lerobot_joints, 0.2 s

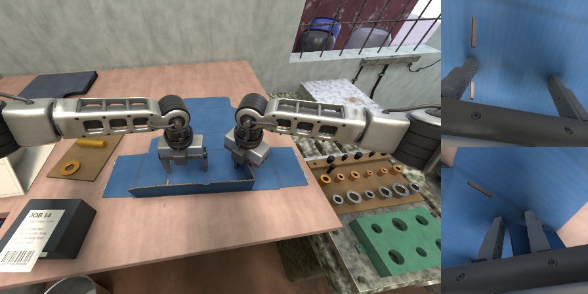R joints 71 25 -89 94 -108 84 -70, 429 -67 20, 0 0 -100, -64 -77 0, 30. L joints 77 30 -98 96 -103 77 -109, 433 101 15, 1 0 -100, 4 -100 0, 99. Torso joints 449. Base. Head 0 49. Camera 115 0 470, 66 0 -75, 0 -100 0
{"right_j1.pos": 71.0, "right_j2.pos": 24.8, "right_j3.pos": -89.0, "right_j4.pos": 93.9, "right_j5.pos": -107.8, "right_j6.pos": 84.3, "right_j7.pos": -70.4, "right_grip.pos": 27, "left_j1.pos": 77.1, "left_j2.pos": 29.9, "left_j3.pos": -97.8, "left_j4.pos": 95.8, "left_j5.pos": -103.3, "left_j6.pos": 77.1, "left_j7.pos": -109.4, "left_grip.pos": 90, "t1.pos": 449.1, "forward.pos": 0.0, "left.pos": 0.0, "turn_left.pos": 0.0, "pan.pos": 0.0, "tilt.pos": 48.7}

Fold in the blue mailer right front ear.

{"right_j1.pos": 71.2, "right_j2.pos": 23.1, "right_j3.pos": -89.4, "right_j4.pos": 93.4, "right_j5.pos": -107.5, "right_j6.pos": 83.3, "right_j7.pos": -76.6, "right_grip.pos": 27, "left_j1.pos": 75.4, "left_j2.pos": 29.4, "left_j3.pos": -98.8, "left_j4.pos": 94.4, "left_j5.pos": -104.2, "left_j6.pos": 75.6, "left_j7.pos": -109.4, "left_grip.pos": 91, "t1.pos": 447.8, "forward.pos": 0.0, "left.pos": 0.1, "turn_left.pos": 0.0, "pan.pos": 0.0, "tilt.pos": 48.7}
